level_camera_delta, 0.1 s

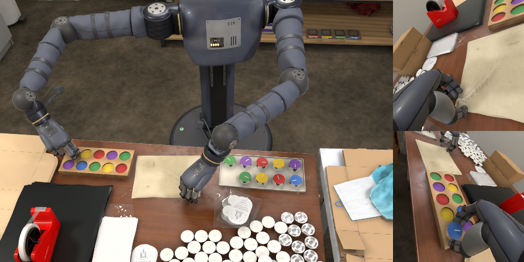R -476 996 796, 9 99 7, 66 -1 -75, 32, tips 14 24 124, 25 71 126, 7 69 125, -10 42 58, -22 41 53. L -61 1015 640, 0 100 0, 83 0 56, 25, tips 15 -28 124, 21 -69 125, 4 -67 125, -13 -65 121, -28 -67 109. Base. Camera 1032, -4 76 65, 100 5 0

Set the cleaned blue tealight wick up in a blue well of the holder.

R500500500500500500503t500497500i500502500m500502500r500500500l500500501 L500496500500500500509t500506500i500498500m500495500r500492500l500493500 B500500500
